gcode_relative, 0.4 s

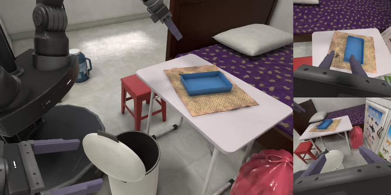R 469 -328 706, 56 67 -50, 77 -64 0, 110. L 578 294 773, 56 26 -79, 43 -90 1, 50. Camera 656 -536 1082, -18 76 -62, 97 24 1

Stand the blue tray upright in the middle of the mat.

T2 G91 G1 X-2.1 Y-0.5 Z1.4 A0.0 B-0.2 C-0.1 S50.3
